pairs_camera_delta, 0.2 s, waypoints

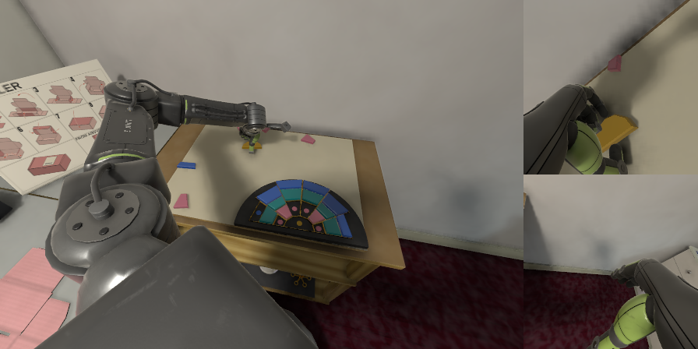R 495 83 299, 0 66 75, 70 -54 47, 96, tips 15 -12 123, 21 106 124, 4 106 125, -13 107 122, -28 104 102. L -40 -111 794, -18 65 74, 1 75 -66, 26, tips 16 -18 107, 16 -75 108, 6 -43 74, -10 -40 66, -22 -39 59. Base. Head 44 49. Camera 536, 0 -66 -75

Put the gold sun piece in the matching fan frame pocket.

R: position x=+0 y=+0 z=+0 rotation rx=+0.1 ry=+0.0 rz=+0.0 | L: position x=+0 y=+1 z=+1 rotation rx=+0.4 ry=+0.8 rz=+0.0 grip=-7 thumb thumb_x=+0 thumb_y=-5 thumb_z=+0 index index_x=+0 index_y=+5 index_z=+0 middle middle_x=-1 middle_y=+0 middle_z=+0 ring ring_x=+0 ring_y=+0 ring_z=+0 little little_x=+0 little_y=+0 little_z=+0 | base forward=+1 left=+0 turn_left=-0.1
